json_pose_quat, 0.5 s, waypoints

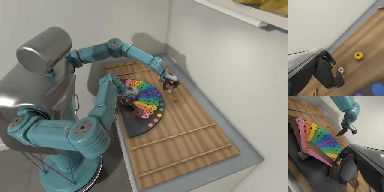R 511 -8 105, 0 1 -100, 88 48 0, 6, tips 18 31 107, 18 61 108, 6 44 70. L 762 179 40, 0 0 -100, -96 -26 0, 16, tips 18 -25 106, 17 -69 108, 6 -43 74. Base. Camera 538 -632 719, 5 74 -67, 100 -6 1
{"right": {"position": [0.511, -0.008, 0.105], "rotation": [0.005, -0.510, -0.860, -0.003], "gripper": 0.006, "thumb": [0.018, 0.031, 0.107], "index": [0.018, 0.061, 0.108], "middle": [0.006, 0.044, 0.070]}, "left": {"position": [0.762, 0.179, 0.040], "rotation": [0.000, 0.795, -0.607, -0.002], "gripper": 0.016, "thumb": [0.018, -0.025, 0.106], "index": [0.017, -0.069, 0.108], "middle": [0.006, -0.043, 0.074]}, "base": [0.000, 0.000, 0.000]}

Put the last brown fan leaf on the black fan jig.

{"right": {"position": [0.512, -0.007, 0.092], "rotation": [0.018, -0.513, -0.858, -0.010], "gripper": 0.004, "thumb": [0.017, 0.032, 0.106], "index": [0.018, 0.058, 0.107]}, "left": {"thumb": [0.017, -0.025, 0.106]}}
